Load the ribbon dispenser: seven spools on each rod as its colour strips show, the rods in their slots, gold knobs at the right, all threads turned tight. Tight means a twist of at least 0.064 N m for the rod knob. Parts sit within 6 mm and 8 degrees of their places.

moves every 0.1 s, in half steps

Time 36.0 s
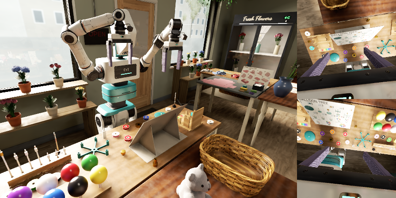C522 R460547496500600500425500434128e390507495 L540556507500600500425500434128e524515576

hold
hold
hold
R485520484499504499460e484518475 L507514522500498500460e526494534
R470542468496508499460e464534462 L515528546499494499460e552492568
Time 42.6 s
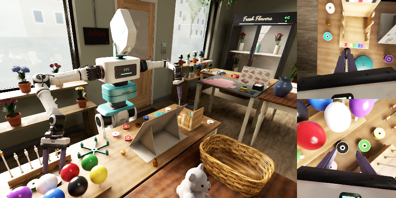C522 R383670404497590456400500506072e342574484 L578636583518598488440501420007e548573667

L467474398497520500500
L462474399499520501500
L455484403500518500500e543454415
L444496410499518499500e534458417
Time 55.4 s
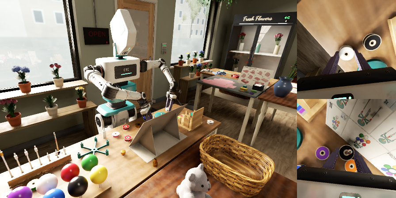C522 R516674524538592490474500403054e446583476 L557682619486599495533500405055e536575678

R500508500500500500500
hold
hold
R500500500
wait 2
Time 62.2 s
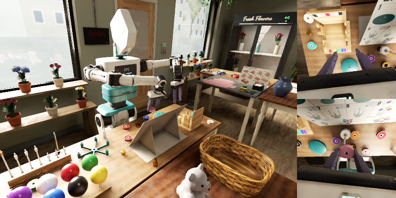C522 R513636525481594530414499449053e453566480 L568632558509599490432499427068e563562639

R524510506500502497500 L526494507
R507504501
L500500500
hold
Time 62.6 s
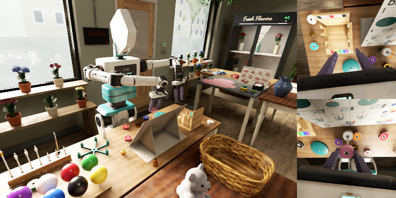C522 R515637525483594530413500450053e455567482 L570631559510599490432499427068e563563641

R499504499
R499516499
R500530497
R500546497
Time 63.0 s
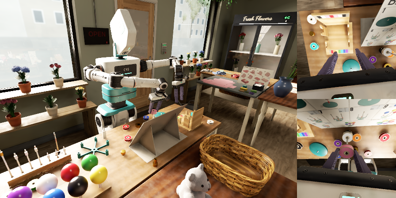C522 R515642525483594530414500450053e455569482 L570631559510599490432500427068e563563641

R500562500
R500582500
R500594500
R500580500
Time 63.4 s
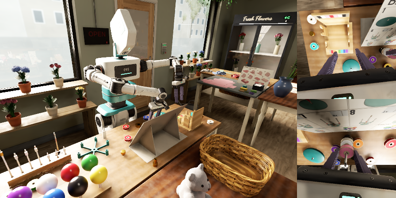C522 R514660525482594530414500450053e456578484 L570631559510599490432500427068e563563641

R500556500499500499515
R500528500
R500510500
hold
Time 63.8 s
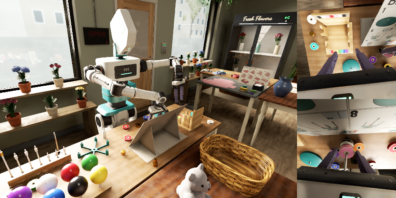C522 R515665525483594530414500450068e456582485 L570631559510599490432500427068e563563641

hold
hold
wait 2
R505472491499502499500 L475500483497514500504
R510446477496502499504 L448500465494530500500
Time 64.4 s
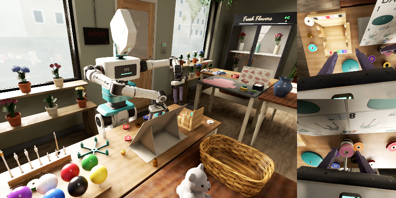C522 R516661523484594529413500451068e456581484 L566631556509599488427498432068e563563640

R512432454494504498500 L426498450493544502500e507486471
R503436436491508498500 L412498440490552502500
R468464428490508496500 L404500436490554502500
R432500429488508495500 L403500438490554502500
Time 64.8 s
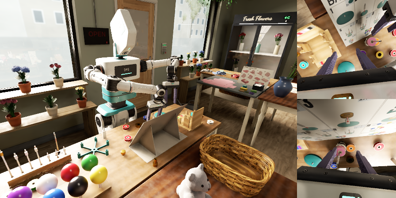C522 R512651509488597523411499455072e451573478 L547631544502598479407494465072e565560632

R415520433490508496500 L403500438490556502500
R413526438490506499500e418482448 L402498439490556502500e506490433
R413526438490506499500e417480455 L400500443489552503500e502486432
R411524437490506496500 L401498449489550503500e499492432
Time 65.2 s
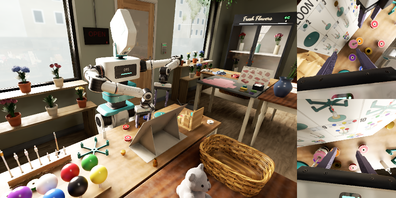C522 R492657495491598515408498460072e432569466 L525631531491596473400492506072e566558617

R410522436491508498500 L395498455492548503500
R411520434490508499500 L393500461492544503500
R413518433490506499500 L393506466492544503500
R414516431489506498500 L395512471492544503500
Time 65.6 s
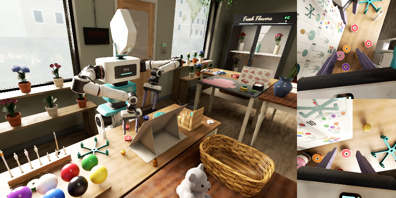C522 R473661481495599508406498465072e410568459 L502632523480594473409492540072e564559600

R415514430490508496500e406494494 L401534479493542502500e483516426
R415512430491508498500e404494500 L407554490490542502500
R415510430490506499500e408498507 L412566502490542502500
R414510428489506498500e410502514 L416572513492542503500
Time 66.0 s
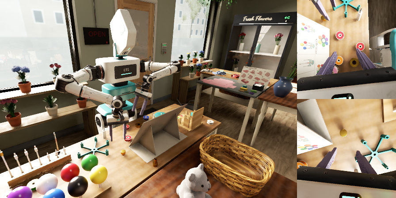C522 R454664465498600501404498471072e389568459 L481644522470592476427494568072e560565584

R414508428489508498500e405504520 L420574520493542502500
R415508427489508498500e415506523 L422574524492544500500
R417510428490506499500e419508527 L427578528490546502500
R415510427491506498500e423508533 L437578529492544503500
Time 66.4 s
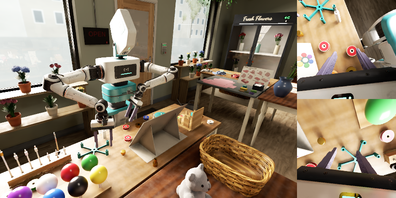C522 R435666450500600494403498476072e369569465 L465661527462591482454498589072e555576574

R414510428490508496500e428510535 L455566524495534503500
R414508428489508498500 L473548516496524502500
R414508428489508498500 L488526508497512500500
R417508428489508498500 L497508503
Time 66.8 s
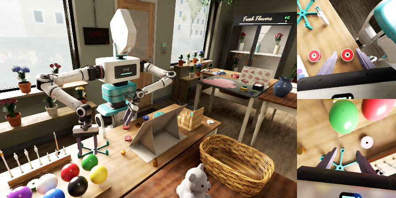C522 R416667434502599486402499482072e354571473 L459670530459590486468500595072e551584570

R417508428489508498500
R420510431490506496500
R435512447491504498500
R457512464494504500500
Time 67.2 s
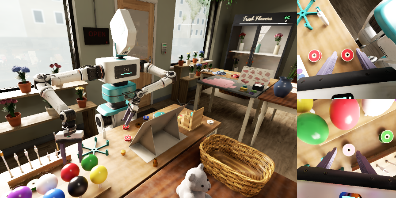C522 R400670421503598480401500486072e346573479 L459670530459590486468500595072e551584570

R479506481
hold
R500500500
hold
L500504500
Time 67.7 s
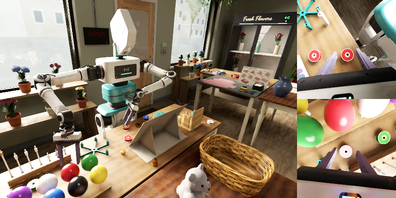C522 R399670419503598479401500487072e346573480 L459670530459590486468500595072e551584570

L501524501
L502544504
L502548504
L501542501500500500475
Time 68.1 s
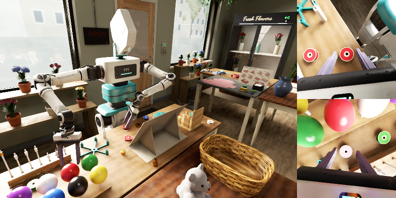C522 R399670419503598479401500486072e346573480 L460677531459590486467500595072e550589571

L500526500
L500512500
L500504500
hold
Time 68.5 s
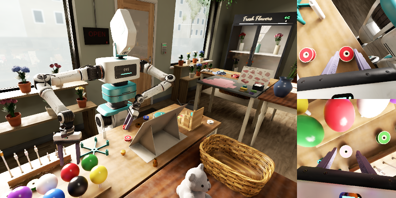C522 R399670419503598479401500486072e346573480 L460681531459590486468500595053e550591571

hold
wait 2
L507476498500498500500
L515450495500496500500
L535432491500490500500
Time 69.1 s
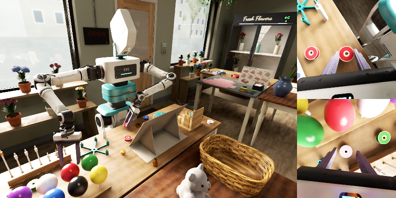C522 R399670419503598479401500486072e346573480 L462674530459590485465500594053e551588572

L557426487500484500500e535438536
L568424483500482500500
L570426482501482501500
L571428483501482501500
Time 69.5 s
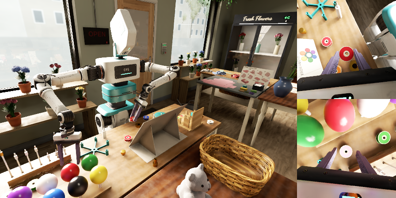C522 R399670419503598479401500486072e346573480 L477657526461590479452500588053e559575582

L571428486500482500500
L575428491501482499500
L576430498501482499500
L578432503500482500500e514460571
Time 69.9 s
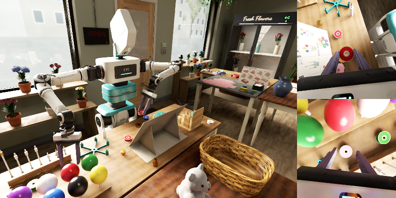C522 R399670419503598479401500486072e346573480 L494641525465590474441500580053e564566597

L580440504500482500500
L579464501500474500500
L576492496500468500500
L560510489501470499500
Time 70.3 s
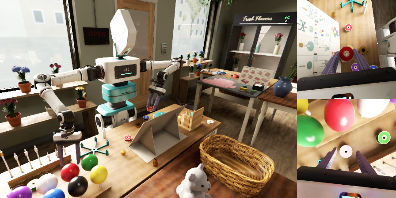C522 R399670420503598479401500486072e346574480 L511635525471590467426500567053e566562611

L540516488501476499500
L521510492
L507504498500496500500
hold
